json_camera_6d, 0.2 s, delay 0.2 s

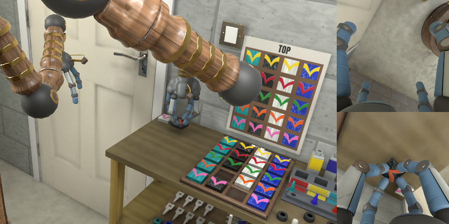R 46 26 1318, -9 89 44, -78 -34 52, 31, tips 0 -26 178, 27 -1 179, 0 25 179, -27 -1 179. L -465 -86 1447, -10 89 44, 78 34 -52, 195, tips 0 110 179, 110 0 179, 0 -110 179, -110 0 179. Base. Camera 1461, 10 -89 -44
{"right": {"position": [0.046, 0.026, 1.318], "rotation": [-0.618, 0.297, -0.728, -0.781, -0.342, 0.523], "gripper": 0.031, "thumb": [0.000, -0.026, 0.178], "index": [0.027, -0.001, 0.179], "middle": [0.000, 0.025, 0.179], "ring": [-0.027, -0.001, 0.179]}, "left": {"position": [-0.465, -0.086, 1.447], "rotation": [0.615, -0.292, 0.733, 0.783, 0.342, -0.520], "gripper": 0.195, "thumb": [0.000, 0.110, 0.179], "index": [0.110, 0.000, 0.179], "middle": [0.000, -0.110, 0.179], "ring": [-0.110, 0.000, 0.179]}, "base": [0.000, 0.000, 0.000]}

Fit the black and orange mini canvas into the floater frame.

{"right": {"position": [0.096, 0.059, 1.231], "rotation": [-0.908, 0.104, -0.406, -0.408, -0.440, 0.800], "gripper": 0.016, "thumb": [0.000, -0.019, 0.175], "index": [0.015, 0.000, 0.173], "middle": [0.000, 0.014, 0.173], "ring": [-0.015, 0.000, 0.174]}, "left": {"position": [-0.465, -0.087, 1.447], "rotation": [0.615, -0.293, 0.732, 0.782, 0.344, -0.519], "gripper": 0.195, "thumb": [0.000, 0.110, 0.179], "index": [0.110, 0.000, 0.179], "middle": [0.000, -0.110, 0.179], "ring": [-0.110, 0.000, 0.179]}, "base": [0.000, 0.000, 0.000]}
